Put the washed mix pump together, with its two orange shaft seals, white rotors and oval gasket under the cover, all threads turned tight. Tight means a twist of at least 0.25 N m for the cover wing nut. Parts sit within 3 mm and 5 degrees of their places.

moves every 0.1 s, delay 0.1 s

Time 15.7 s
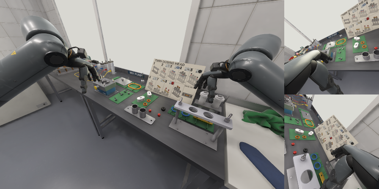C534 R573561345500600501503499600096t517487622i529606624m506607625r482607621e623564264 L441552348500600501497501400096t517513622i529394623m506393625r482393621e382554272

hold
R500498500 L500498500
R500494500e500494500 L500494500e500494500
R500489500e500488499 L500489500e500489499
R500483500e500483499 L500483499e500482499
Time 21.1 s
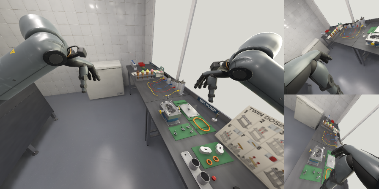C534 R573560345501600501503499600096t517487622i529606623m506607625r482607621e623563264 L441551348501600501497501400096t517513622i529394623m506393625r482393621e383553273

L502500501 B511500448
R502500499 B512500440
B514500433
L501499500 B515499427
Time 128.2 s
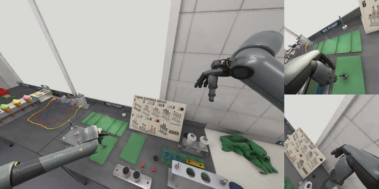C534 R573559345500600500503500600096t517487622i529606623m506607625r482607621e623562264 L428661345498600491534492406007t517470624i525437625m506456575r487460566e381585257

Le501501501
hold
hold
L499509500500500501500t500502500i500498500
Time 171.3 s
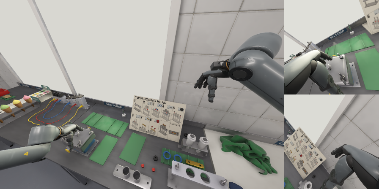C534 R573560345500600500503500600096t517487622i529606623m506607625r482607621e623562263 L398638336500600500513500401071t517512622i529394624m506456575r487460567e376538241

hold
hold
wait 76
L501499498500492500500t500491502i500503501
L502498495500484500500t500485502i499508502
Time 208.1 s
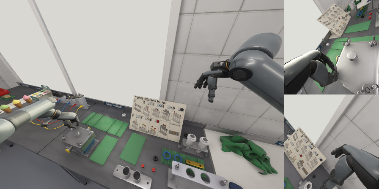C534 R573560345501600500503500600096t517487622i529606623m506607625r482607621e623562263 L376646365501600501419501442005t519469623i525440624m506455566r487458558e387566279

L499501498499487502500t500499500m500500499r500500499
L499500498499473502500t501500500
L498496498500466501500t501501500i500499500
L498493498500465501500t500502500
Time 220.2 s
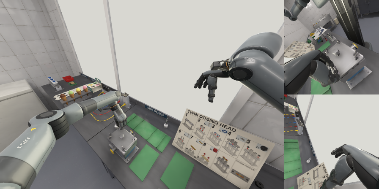C534 R573560345501600501503499600096t517487622i529606623m506607625r482607621e624562263 L462646364502600500425501567010t526473624i525436625m506456572r487460564e420571304

L502499499500500500500t493486496i499513496m500500497r500500497
Lm500500497r500500497
L501499500m500500497r500500497
Lt493485496m500500497
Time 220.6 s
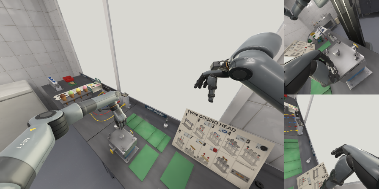C534 R573560345501600500503499600096t517487622i529606623m506607625r482607621e623562263 L462646364502600500424502565010t526473624i525437625m506456568r487460560e419572304

L501499500500501501500r500499498
L500499499500491502500t492488497i499509497m500500501r500500501
L499499499500477502500t492495499i500503499m500500505r500500505
L499496500500468501500t492500499i500498500m500500506r500500507
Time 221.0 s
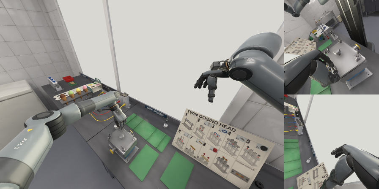C534 R573560345500600500503500600096t517487622i529606623m506607625r482607621e623562263 L461646364500600500414500552009t522473624i525438625m506456568r487460560e413571302

L499492500500466500500i500496500m500500506r500500506e466488482
L500487501500468500500t496500500m500500504e470483483
L500486500500472500500e474483483
L499484500500479500500
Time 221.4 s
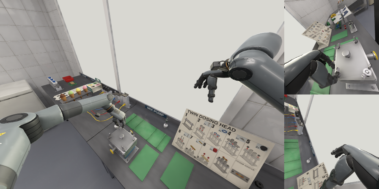C534 R573560345500600500503500600096t517487622i529606623m506607625r482607621e623562263 L461642364500600499400500507011t516473624i525434625m506456574r487460566e401565295

L498484500500486500500t501500500
L495487498500483500500
L492493494500476500500
L490496490501470501500
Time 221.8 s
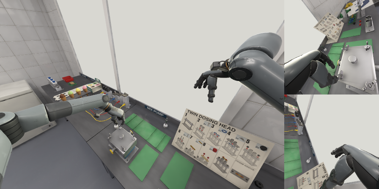C534 R573560345500600500503500600096t517487622i529606623m506607625r482607621e623562263 L460637364500600499401499483011t517473624i525434625m506456575r487460566e396561291

L491498488501468501500e482476479
L492499488500468500500
L494500490500469499500
L495501490500470499500e486505480
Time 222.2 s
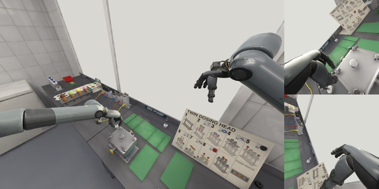C534 R573560345500600500503499600096t517487622i529606623m506607625r482607621e623562263 L456636359499600499419499441011t517473624i525434625m506456575r487460566e388552282

L494501489500468500500
L493500490500466500500
L493499491501466500500
L493500491501466500500
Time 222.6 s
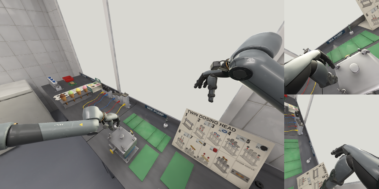C534 R573560345500600500503500600096t517487622i529606623m506607625r482607621e623562263 L453636354500600499461499408011t517473624i525434625m506456575r487460566e382556272

L494500491501465500500
L494500491501465500500
L494500491500466500500
L494500491500466500500
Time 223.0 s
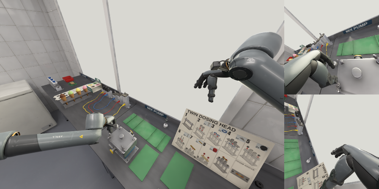C534 R573560345500600500503500600096t517487622i529606623m506607625r482607621e623562263 L450636350501600500505500400011t517473624i525434625m506456575r487460566e382560271

L494500491500466501500e509510514
L494501490500466501500e511510516
L495502491500466501500
L495503492499466500500
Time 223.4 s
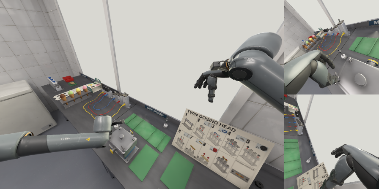C534 R573560345500600500503500600096t517487622i529606623m506607625r482607621e623562263 L447636346501600501559500419011t517473624i525434625m506456575r487460566e386567278

L494504493499467500500e515509518
L495506494499472501500e514508516
L498509497499480501500e511508512
L500509498499488500500e508509507
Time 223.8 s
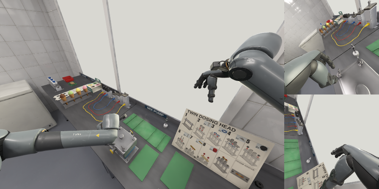C534 R573560345501600500503499600096t517487622i529606623m506607625r482607621e623562263 L445639343501600501586500449011t517473624i525434625m506456575r487460566e391571283

Le504505503
L499501500500499500500
hold
hold
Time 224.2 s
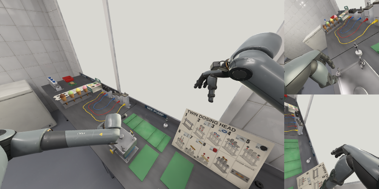C534 R573560345500600500503499600096t517487622i529606623m506607625r482607621e623562263 L445640343501600500588500453011t517473624i525434625m506456575r487460566e392572284

hold
L500505501t500497500i500501500
L499510501500501500500i500504500
L499514501500500501500
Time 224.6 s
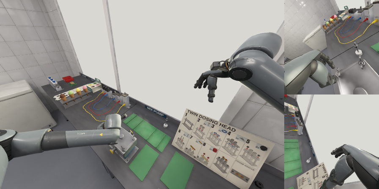C534 R573560345500600500503500600096t517487622i529606623m506607625r482607621e623562263 L445641344501600500588500453010t517471624i525434625m506456575r487460566e392572284

L500514500t500493498i499505498
L500509500499511501500t500499500i500501500
L499503500499526500500t500495499i500504499
L498500500500534500500t500489497i499510497m500500497r500500497e481481482
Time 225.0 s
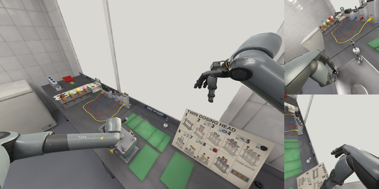C534 R573560345500600500503500600096t517487622i529606623m506607625r482607621e623562263 L445646344499600499578500438005t517468623i525438624m506456575r487460566e390573282

L498500500500535499500t501484495i499515495
L499500501500535499500t501488496i499510496m500500497r500500497
L499501501500535499500t501492498i500506498m500500497r500500497
L499501501500535500500t500499500i500502500m500500497r500500497
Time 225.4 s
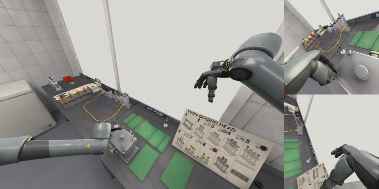C534 R573560345500600500503499600096t517487622i529606623m506607625r482607621e623562263 L445646345499600500543500410000t518461621i524444622m506456571r487460563e385567276

L499501501500535500500t499501501i500499501m500500497r500500497e489482482
L499502501500535499500t499503501i500498501m500500497r500499497
L499502501499535499500t499504501i500497501r500499499
L499502501499535500500t499504501i501496501m500499500r500499501
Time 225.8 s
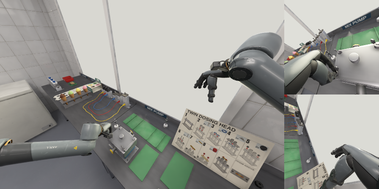C534 R573560345500600501503499600096t517487622i529606623m506607625r482607621e623562264 L445646345499600500485500401000t519462622i524444623m506456567r487459559e379558267

L500502501499535499500t498504501m500500502r500500503
L500503501499535499500i501496501m500500503e503482505
L501503501500534499500t499502500m500500503r500501503
L501502500500527500500t500501500m500500503
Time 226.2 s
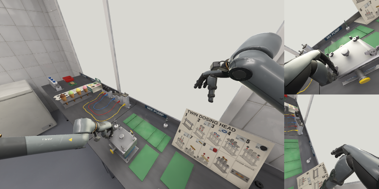C534 R573560345501600501503499600096t517487622i529606623m506607625r482607621e623562263 L445646346500600500443500417001t517466623i525442623m506456569r487459562e380553267

L501502500499520500500r500501502
L501502501499517500500i500498501m500500502
L500500501500517500500r500500501e511487515
L500500501500519501500r500500501
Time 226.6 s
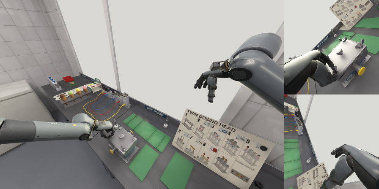C534 R573560345500600501503499600096t517487622i529606623m506607625r482607621e623562263 L445646346500600501419500441005t518468623i525438625m506456572r487460564e385543275

L501500500500522501500m500500501e499515503
L501500500499525500500
L500500500499529499500t499499500
L502500500499532499500
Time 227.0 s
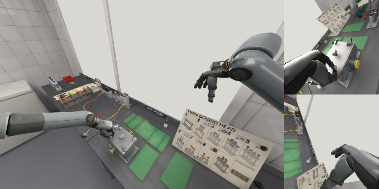C534 R573560345500600501503499600096t517487622i529606623m506607625r482607621e623562263 L445646346500600500405500468005t518468623i525437625m506456573r487460565e385548276

L502500500500522499500
Lr500500501
hold
hold
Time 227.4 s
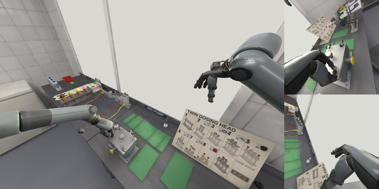C534 R573560345500600500503500600096t517487622i529606623m506607625r482607621e623562263 L446646346501600500400501493006t518469624i525438625m506456573r487460565e386553279

hold
hold
L500500500500500501500
hold
hold
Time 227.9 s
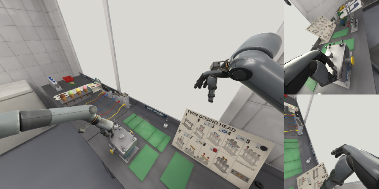C534 R573560345500600500503500600096t517487622i529606623m506607625r482607621e623562263 L446646346500600500400500493006t518469624i525438625m506456573r487460566e387553280

L499501500500486500500e497490494
L498500500500472500500t500499500i500501500
L498497500500468500500t500501500i500499500
L498495499500471500500t500502500i500499500
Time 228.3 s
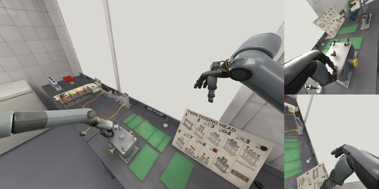C534 R573560345500600500503500600096t517487622i529606623m506607625r482607621e623562263 L445646346500600500406500467005t517468624i525437625m506456573r487460566e385549277

L498493500500474500500t500503500i500498500e500479493
L500491500500477500500t500504500i500497500m500500501e497486490
L501490499500480500500r500500501e491501484
L501491498501488499500m500500501e493504488
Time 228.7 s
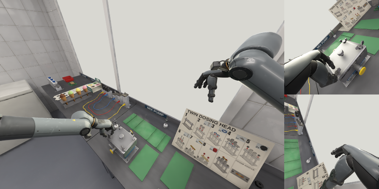C534 R573560345500600500503500600096t517487622i529606623m506607625r482607621e623562263 L445642345500600499426499433011t517472624i525435625m506456574r487460566e383543271

L499492500501499499500e499496496
L499494501500509500500e504491504
L500496501500516501500e505495507
L501497501500519500500e503501506
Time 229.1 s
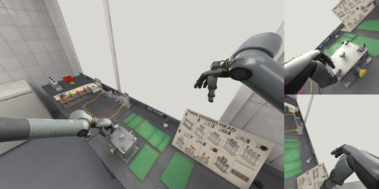C534 R573560345501600501503499600096t517487622i529606623m506607625r482607621e623562263 L445640346500600500422500437012t517473624i525434625m506456574r487460567e383541271

L502498500499522500500
L502500499499525500500
L502502499500523499500
L501503500500517499500
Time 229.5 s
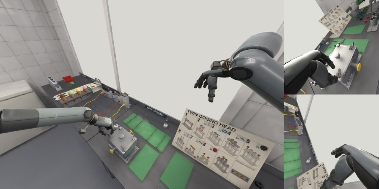C534 R573560345500600501503499600096t517487622i529606623m506607625r482607621e623562263 L445639346500600500406500466012t517473624i525434625m506456574r487460567e384543274

L500502500500511500500
hold
hold
hold
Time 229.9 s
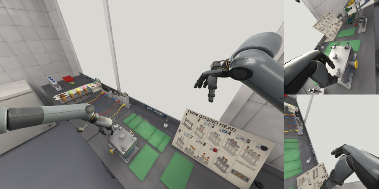C534 R573560345500600500503500600096t517487622i529606623m506607625r482607621e623562263 L445640345500600500402500479012t517473624i525434625m506456574r487460567e385546276

L500501500t500499500
L501506500500501500500t500498500i500501500
L501512501t500491498i499508498m500500499r500500499
L501514501t500498500i500502500m500500501r500499500
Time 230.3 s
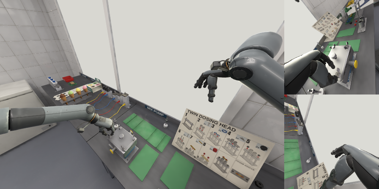C534 R573560345500600501503499600096t517487622i529606623m506607625r482607621e623562263 L446642346500600500402500480010t517472624i525435625m506456574r487460567e385547277

L500512500500501501500t500495499i500504499m500500501r500500499
L500508499500513501500t501488497i499510497m500500498r500500498
L501503499500527500500t502481493i499517493r500500497e510512516
L502501500500534499500t500491497i499509497m500500497r500500497
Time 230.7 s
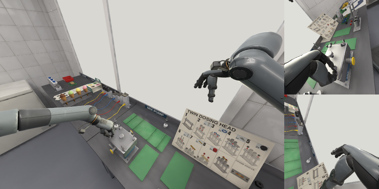C534 R573560345500600501503499600096t517487622i529606623m506607625r482607621e623562264 L446646346499600500400499492000t517465623i525441624m506456574r487460565e387551280

L501501501500536500500t500499500i500503500m500500497r500500497
L501501500499536500500i500499501m500500497r500500497e519512522
L501501500499535500500m500500497r500500497
L501502500500535500500t499501501m500500497r500500497
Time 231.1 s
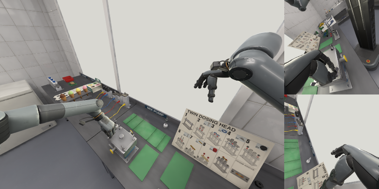C534 R573560345500600501503499600096t517487622i529606623m506607625r482607621e623562263 L446646345500600500410500544000t519462622i524444623m506456570r487459561e393556288

L500502500500535500500t498502501i500499501m500500497r500499499e521506519
L501502499500535500500t498503501i500498501m500500499r500499501
L501502499500536500500m500500502r500500502
L501502500500536500500m500500503r500500503
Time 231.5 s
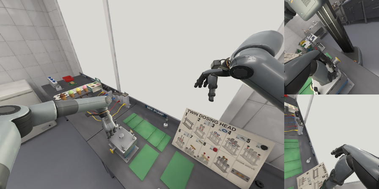C534 R573559345500600501503499600096t517487622i529606623m506607625r482607621e623562264 L447645345500600500443500582000t519462622i525441624m506456567r487459560e401558296

L501502500500536501500m500500503e520503513
L501502499500535501500t498503501m500500503r500500503
L501502499500536500500
L501502499500535500500t498503501m500500502e512498507
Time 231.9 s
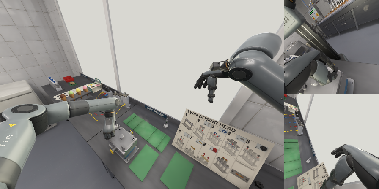C534 R573561345501600500503500600096t517487622i529606623m506607625r482607621e623562263 L447646345500600500492500600000t519463622i525441624m506456571r487459563e409561301

L501502499500535500500i500499500r500501501
L501502499500536500500m500500501
L501502499500536500500
L501502499500536500500m500500501r500500501e503495502
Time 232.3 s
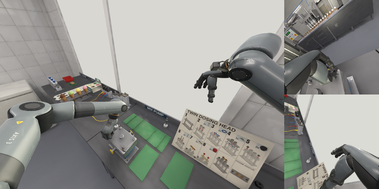C534 R573560345501600500503500600096t517487622i529606623m506607625r482607621e623562263 L446646344501600500543500590000t519463622i525440624m506456573r487460565e412560303

L501501499500533500500
L501501499500521501500
L501502499500508500500
L501502499500502500500
